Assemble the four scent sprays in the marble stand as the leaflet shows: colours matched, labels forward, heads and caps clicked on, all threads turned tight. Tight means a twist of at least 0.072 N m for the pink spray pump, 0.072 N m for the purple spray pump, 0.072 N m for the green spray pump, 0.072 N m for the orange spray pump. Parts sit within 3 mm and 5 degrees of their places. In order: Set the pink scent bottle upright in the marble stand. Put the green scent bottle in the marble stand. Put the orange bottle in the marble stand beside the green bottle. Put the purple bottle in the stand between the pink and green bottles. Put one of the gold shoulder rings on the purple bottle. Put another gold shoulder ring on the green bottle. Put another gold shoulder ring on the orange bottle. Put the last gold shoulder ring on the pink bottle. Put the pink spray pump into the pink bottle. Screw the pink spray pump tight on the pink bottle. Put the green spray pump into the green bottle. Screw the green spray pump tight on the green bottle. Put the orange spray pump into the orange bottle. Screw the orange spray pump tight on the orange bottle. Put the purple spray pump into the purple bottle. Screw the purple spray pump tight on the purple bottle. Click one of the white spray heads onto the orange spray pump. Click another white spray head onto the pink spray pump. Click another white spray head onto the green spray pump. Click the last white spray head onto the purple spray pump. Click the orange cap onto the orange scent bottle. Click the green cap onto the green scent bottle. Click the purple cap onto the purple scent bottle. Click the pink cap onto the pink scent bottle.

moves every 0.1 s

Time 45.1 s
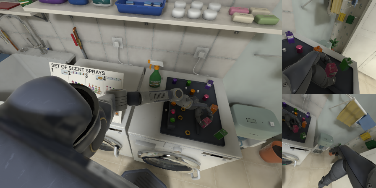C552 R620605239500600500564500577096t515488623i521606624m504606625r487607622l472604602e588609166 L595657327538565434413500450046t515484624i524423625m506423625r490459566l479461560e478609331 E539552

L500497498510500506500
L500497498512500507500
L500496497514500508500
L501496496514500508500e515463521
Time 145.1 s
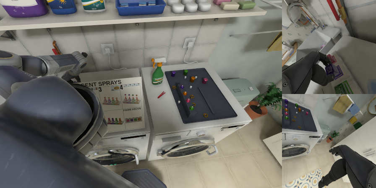C552 R620605239500600500564500577096t515488623i521606624m504606625r487607622l472604602e589609167 L401646387500600500599500485026t515475624i524433625m506433625r490457556l478458551e409555317 E539552

L500505498
L499505499
L500504499
L500504499
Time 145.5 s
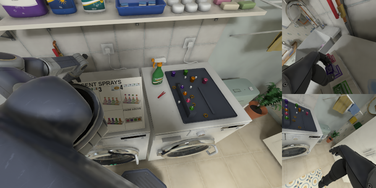C552 R620605239500600500564500577096t515488623i521606624m504606625r487607622l472604602e589609167 L401649387500600500599500485026t515475624i524433625m506433625r490457556l478458551e410557317 E539552

L500504499
L500504498
L500504498
L500504499
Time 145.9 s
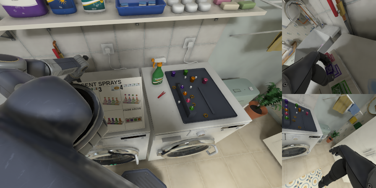C552 R620605239500600500564500577096t515488623i521606624m504606625r487607622l472604602e589609167 L401651386500600500599500485026t515475624i524433625m506433625r490457556l478458551e410559317 E539552

L500504499
L500503499
hold
hold
hold
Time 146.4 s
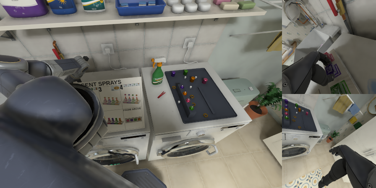C552 R620605239500600500564500577096t515488623i521606624m504606625r487607622l472604602e589609167 L401652387500600500599500485027t515475624i524433625m506433625r490457556l478458551e410560318 E539552

L500501499t501485496i499507498m500507497
Lt500497500i500501500m500501500
Lt500501500i500499500m500499500
Lt500502500i500498500m500498500
Lt500503500i500496500m500497500
Lt500503500m500497500
Lm500497500
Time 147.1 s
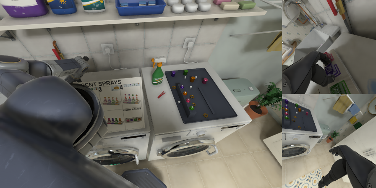C552 R620605239500600500564500577096t515488623i521606624m504606625r487607622l472604602e589609167 L401652387500600500599500485034t515479624i524429625m506430625r490457556l478458551e410560318 E539552

Lt500501500i500499500m500497500r500501501l500501501
L500497498m500497500
L500491498e499493500
L500483499m500499500r500500501e499487498
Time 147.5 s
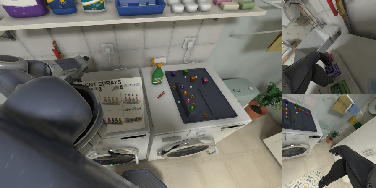C552 R620605239500600500564500577096t515488623i521606624m504606625r487607622l472604602e589609167 L401651386500600500599500485037t515480624i524428625m506427625r490458557l478459552e410559318 E539552

L501475500r500500502l501500501e499484498
L509471502500501500500m500501500r500500503l501502503e500482498
L523470506500502500500i500499500r500501503l501501505e505482505
L536474509500504500500r501503504e509485511
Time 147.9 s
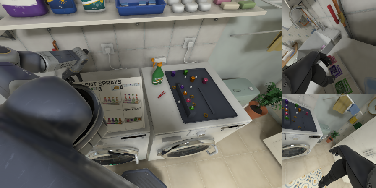C552 R620605239500600500564500577096t515488623i521606624m504606625r487607622l472604602e589609167 L406639388500600500599500484037t515480624i524428625m506427625r490458560l478461554e411551318 E539552

L544482512500508500500r500503504l500500502e511491514
L547489512500511500500l500500502e513494516
L548492511500513500500r500500502e514494516
L548493511500515500500
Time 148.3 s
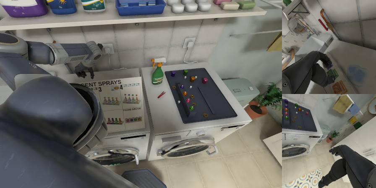C552 R620605239500600500564500577096t515488623i521606624m504606625r487607622l472604602e589609166 L426634393500600500595500469038t515480624i524427625m506427625r490461564l478460558e416547324 E539552

L549493511500516500500r500499501l501500502
L547494510500515499500r500499501
L541496509500514499500r500499501e514497513
L534497507500512500500r500499501
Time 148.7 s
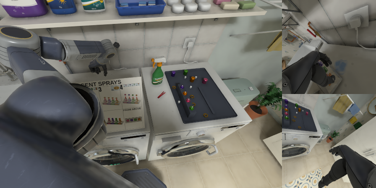C552 R620605239500600500564500577096t515488623i521606624m504606625r487607622l472604602e589609167 L446631398500600500585500448038t515480624i524427625m506427625r490460565l479460559e422547331 E539552

L525497505500509500500
L516498503500506499500
L507499500
hold
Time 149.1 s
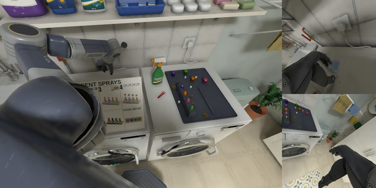C552 R620605239500600500564500577096t515488623i521606624m504606625r487607622l472604602e589609166 L454631400500600500580500440038t515480624i524427625m506427625r490460566l479460560e425547333 E539552

hold
hold
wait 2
Lt500502501i499497501m500502499
Lt500511502i498487502m499515490
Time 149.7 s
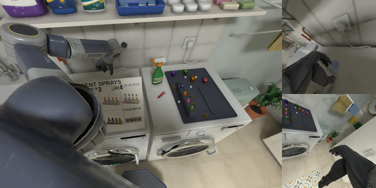C552 R620605239500600500564500577096t515488623i521606624m504606625r487607622l472604602e589609166 L454631400500600500580500440039t515481625i523425626m506429625r490460566l479460560e425547333 E539552

Lt500522501i496476501m499527471
Lt500527498i493476498m500524459
Lt500522497i494481496m501513465
Li496490497
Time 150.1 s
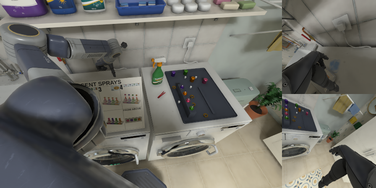C552 R620605239500600500564500577096t515488623i521606624m504606625r487607622l472604602e589609166 L454631400500600500580500440068t515510624i516397625m506456581r490460566l479460560e425547333 E539552

Lm500502493
Lm500500495
L501499499t500494502i499502501
L507497497500502500500t500485502i499510502
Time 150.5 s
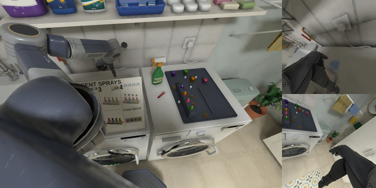C552 R620605239500600500564500577096t515488623i521606624m504606625r487607622l472604602e589609166 L455631400500600500580500440068t515509624i515396624m506457575r490460566l479460560e425547333 E539552

L515494494500505500500t500485500i499511501
L525491490500508501500t500490498i500513498
L534488487500511501500t500493494i500511493e509490505
L542485484501514500500t501490488i501514484e512487506
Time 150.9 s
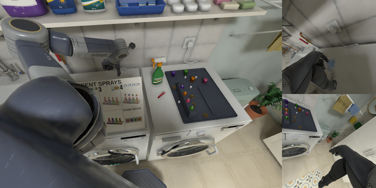C552 R620605239500600500564500577096t515488623i521606624m504606625r487607622l472604602e589609166 L467627395499600500571500429043t515493621i515414621m506456575r490460566l479460560e427544334 E539552

L547484483500515499500t501490485i501512485
L549484483500516500500t501491488i501510490e510502508
L550484484500516500500t500497497i500500499e512506510
L551484484500516500500t500494497i501504498m500500498r500500499l500500499
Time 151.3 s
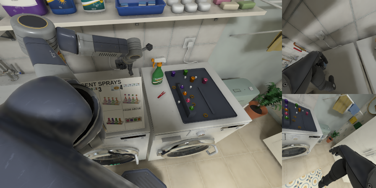C552 R620605239500600500564500577096t515488623i521606624m504606625r487607622l472604602e589609167 L489620388500600500552501414028t516483609i516424609m506456575r490460566l479460560e432543338 E539552

L551483485500516500500t500498498i500503499m500500499r500500501l500501500e517505512
L551483486499517500500i500503499r500500501e520508513
L550484487499517500500t500500499i500501500m500500501r500500501e525504513
L551484488500516499500t501494499i501506498m500500499r500500498l500500499e528504513
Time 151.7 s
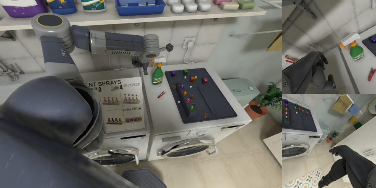C552 R620605239500600500564500577096t515488623i521606624m504606625r487607622l472604602e588609166 L511613382499600500529500404024t516480606i517428607m506456574r490460566l479461560e442545343 E539552

L551484489500516499500t500498500i500501500m500500501r499500500l500499500e528511513
L551485490500517499500t501496499i501505499m500500499r500500499l500499499e529506511
L551485491500517500500t500501500i499497501m500500501r500500501l500500501
L552484493500517500500
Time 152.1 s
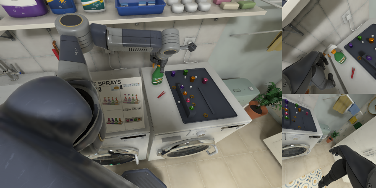C552 R620605239500600500564500577096t515488623i521606624m504606625r487607622l472604602e588609166 L534606378499600500503500400019t517477606i517430607m506456574r490460566l478461559e455547348 E539552

L553485494500518499500
L553486496500518499500t500501501e535497504
L552487498501517499500e536496502
L552492499501517499500e537502501
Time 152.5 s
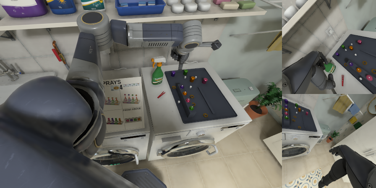C552 R620605239500600500564500577096t515488623i521606624m504606625r487607622l472604602e588609166 L558600377500600500477500403021t517478607i517428607m506456574r490460566l478461560e470545350 E539552

L553500499500518500500e537509500
L550512500500517500500e536515499
L545524500500515499500e533518497
L537535500501513499500e529524497
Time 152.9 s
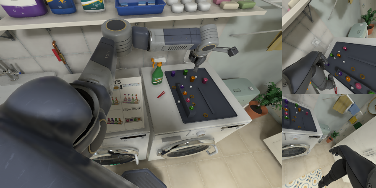C552 R620605239500600500564500577096t515488623i521606624m504606625r487607622l472604602e588609166 L580607377499600500454499411021t517478607i517428607m506456574r490460566l478461560e486550349 E539552

Re500499501 L530543500501511499500e524527496
L522549500500508499500e521528495
L516553500500505499500e518531494
L512553500501504499500e515529493
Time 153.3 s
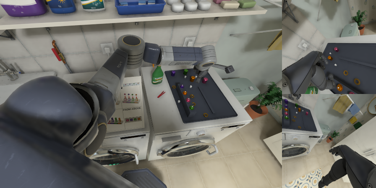C552 R620604238500600500564500577096t515488623i521606624m504606625r487607622l472604602e589609166 L590628376499600500444499417021t517478607i517428607m506456574r490460566l478461560e496562346 E539552

L507555500501503499500e513529492
L503553500500502499500e511529491
L501549500e511528490
L500541500e510523490
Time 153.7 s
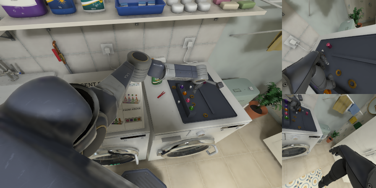C552 R620605238500600500564500577096t515488623i521606624m504606625r487607622l472604602e588609166 L592651376499600499441499419021t517478607i517428607m506456574r490460566l478461560e501575343 E539552

L499533500501500500500e509517491
L499522500
L499513500
L499505500500500499500
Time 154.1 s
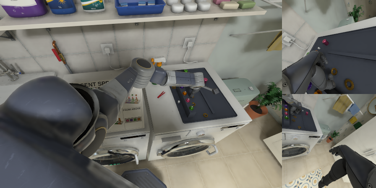C552 R620605238500600500564500577096t515488623i521606624m504606625r487607622l472604602e588609166 L592660377499600500441500419021t517478607i517428607m506456574r490460566l478461560e504580340 E539552

L498501499
hold
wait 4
L498500500
L497500500
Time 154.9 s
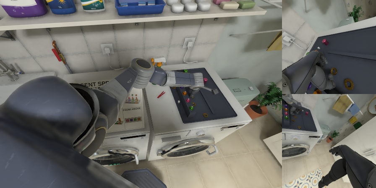C552 R620605238500600500564500577096t515488623i521606624m504606625r487607622l472604602e588609166 L592660377500600500441500419021t517478607i517428607m506456574r490460566l478461560e504580340 E539552

hold
hold
hold
L498503500
L498507500
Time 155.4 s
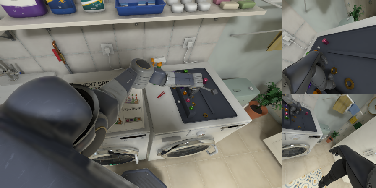C552 R620605238500600500564500577096t515488623i521606624m504606625r487607622l472604602e588609166 L592661377500600500441500419021t517478607i517428607m506456574r490460566l478461560e504581340 E539552

L498512499
L498514500
L498514500
L498512499
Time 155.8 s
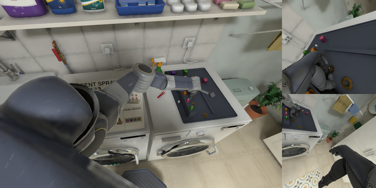C552 R620605238500600500564500577096t515488623i521606624m504606625r487607622l472604602e588609166 L591667377500600500441500419021t517478607i517428607m506456574r490460566l478461560e505584338 E539552

L498508499
L499504499
L499501500
hold
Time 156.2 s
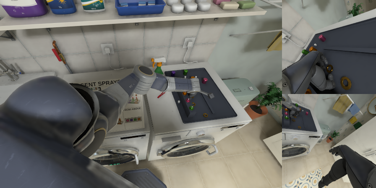C552 R620605239500600500564500577096t515488623i521606624m504606625r487607622l472604602e588609167 L592669377500600500441500419021t517478607i517428607m506456574r490460566l478461560e506586337 E539552

hold
Lt501495500i501504501
hold
L499502499i501504501
Li500505500
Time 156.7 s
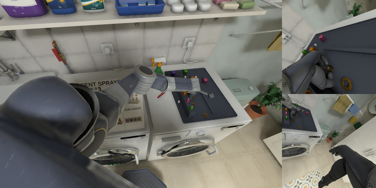C552 R620605239500600500564500577096t515488623i521606624m504606625r487607622l472604602e588609167 L592669377500600500441500419016t517474607i517431607m506456574r490460566l478461560e506586337 E539552

Lt500498500i500505500
hold
L498502498t500498500i500504501
Lt500497500i500500501
L498503498t500500499i500502499l501500499
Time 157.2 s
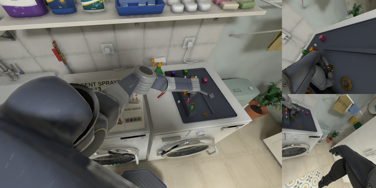C552 R620605239500600500564500577096t515488623i521606624m504606625r487607622l472604602e588609167 L592669377500600500441500419012t517472607i517434608m506456574r490460566l478461560e506586337 E539552

Lt500498499i500503499m500500498r500500498l501500498
Lm500500497r500500497l501500497
Li501504499m500500497r500500497
Lt501497499m500500497r500500497l500500498
Lm500500497r500499498l500499498
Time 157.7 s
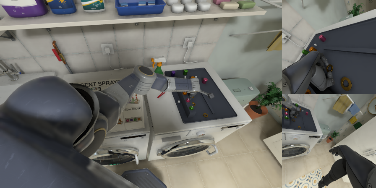C552 R620605239500600500564500577096t515488623i521606624m504606625r487607622l472604602e588609167 L592669377500600500441500419011t517472606i518435607m506456571r490460563l479461557e506586337 E539552

Lr500499498
L499498499i500505499m500500498
L498495499t500496499i500506499m500500498r500499498l500499499
L498487499i501507498m500499498r500499498l500499498
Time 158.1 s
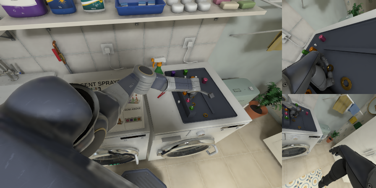C552 R620605239500600500564500577096t515488623i521606624m504606625r487607622l472604602e588609166 L591668377500600500441500419011t518472606i518435607m506456568r490459561l479460555e505586337 E539552

L497477499i501505499m500500497r500500497
L494467499500498500500t500497499i501504499m500499498r499499498l500500498
L489458500500496500500e485477515
L483453500500494500500e481473516
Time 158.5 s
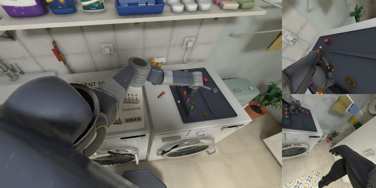C552 R620605238500600500564500577096t515488623i521606624m504606625r487607622l472604602e588609166 L589655377500600500444500417011t517472607i518436608m506455565r490458558l478459553e500578342 E539552

L476452501500491500500t500496498i500505497m500500499r500499499e477473515
L470453501499488500500t501495498i501506497l500499499e475475513
L465456501499485500500t500494497m500500498r500499498e474475511
L461459502499483501500i501507497
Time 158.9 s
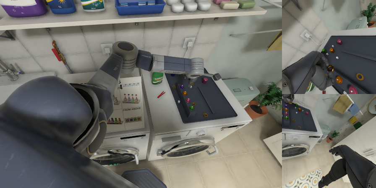C552 R620604238500600500564500577096t515488623i521606624m504606625r487607622l472604602e589609166 L578634378501600500459501409011t517472607i518436608m506455564r490457557l478458552e488566348 E539552

L458463502499482501500t500492497
L456466502500482500500i502508496
L454471502500481501500t501493497
L453475502499481501500i501508496e474483501
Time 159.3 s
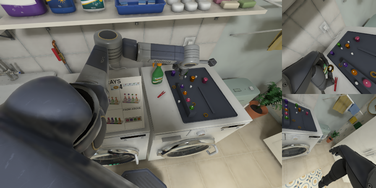C552 R620604238500600500564500577096t515488623i521606624m504606625r487607622l472604602e589608166 L559619379500600501485501401011t517471607i518436608m506455563r490457556l478458551e476558351 E539552

L452479502499481500500e474486500
L452484502499481500500e474491499
Re501500500 L451489503499481501500e473493497
L450494503499481501500e473495496
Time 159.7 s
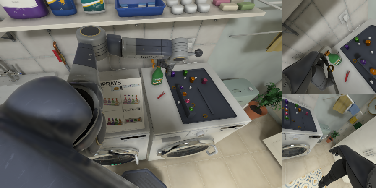C552 R620606239500600500564500577096t515488623i521606624m504606625r487607622l472604602e588610167 L538614380500600500513500401011t517471607i518436608m506455563r490457556l478458551e463555350 E539552

L449497503500480500500e473499495
L449499503500480500500e470498493
Re501500500 L448503503499481500500e471500492
L448505503499481501500t500494497i501507497l500500499e470504491
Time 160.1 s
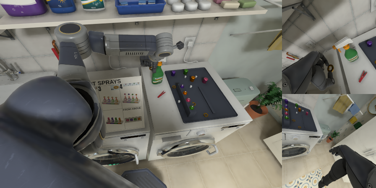C552 R620604239500600500564500577096t515488623i521606624m504606625r487607622l472604602e589609166 L516612382501600500542500409011t517471607i518436608m506455563r490457556l478458551e449553347 E539552

L448508503500481501500t501493497e472504490
L447512503500481501500t501496498i501505498e471504488
L446513503500481500500t501497498i501504498l501500500
L447514503500481500500t500497498m500500501r500500501l501500501
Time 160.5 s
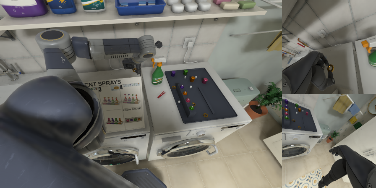C552 R620605239500600500564500577096t515488623i521606624m504606625r487607622l472604602e589609166 L493617384500600500566500425011t518471607i518436608m506455563r490457556l478458551e436556342 E539552

L447514503500481500500r500501501l501501502e475508485
L447514502500481501500m500500502r500501501e477504484
L448514502500481501500
L449513502500481500500
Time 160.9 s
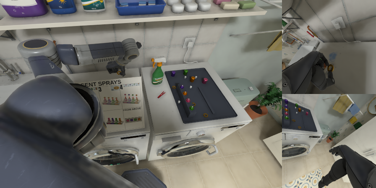C552 R620605239500600500564500577096t515488623i521606624m504606625r487607622l472604602e589609166 L470624386500600500585500447011t518471607i518436608m506455565r490458557l478459552e426559335 E539552

L449513501500481500500
L450513501500482500500e484504485
L451512501500482501500
L452510500500481501500
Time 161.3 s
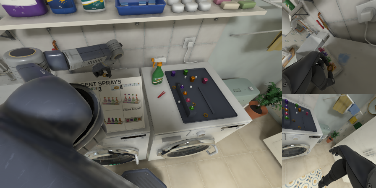C552 R620605239500600500564500577096t515488623i521606624m504606625r487607622l472604602e589609166 L448630387500600500596500473011t518471607i518436608m506455565r490458557l478459552e418562328 E539552

L452510499500481500500
L453509499501481500500
L454508498501481500500e493504491
L455508497500482500500e496502495
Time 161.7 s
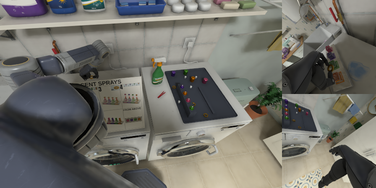C552 R620605239500600500564500577096t515488623i521606624m504606625r487607622l472604602e589609166 L428634387501600500600499502011t518471607i518436608m506455565r490458557l478459552e414565323 E539552

L456508497500482501500
L458509497500482501500
L461510496500483500500
L467512497500485500500
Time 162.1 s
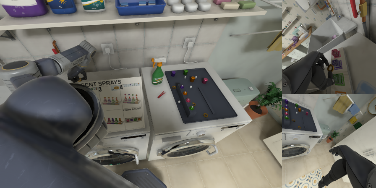C552 R620605239500600500564500577096t515488623i521606624m504606625r487607622l472604602e589609166 L409639386500600500596500528011t518471607i518436608m506455565r490458557l478459552e413569322 E539552

L474513497500489501500
L483512498501493501500
L491509499501496500500t500498499
L497505499
